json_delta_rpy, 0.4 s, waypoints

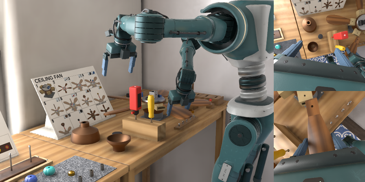R 314 26 881, 37 -29 -88, -60 -80 1, 77. L 446 297 1102, 31 -15 -94, -42 -91 0, 110. Base. Camera -422 1430 1358, 55 -80 -23, -83 -56 -1

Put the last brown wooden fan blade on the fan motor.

{"right": {"position": {"x": 16.3, "y": 10.9, "z": -20.8}, "rotation": {"roll": -1.1, "pitch": 0.0, "yaw": 0.3}, "grip": 0.61}, "left": {"position": {"x": -0.1, "y": 0.0, "z": 0.0}}, "base": {"forward": 0.0, "left": 0.1, "turn_left": 0.0}}
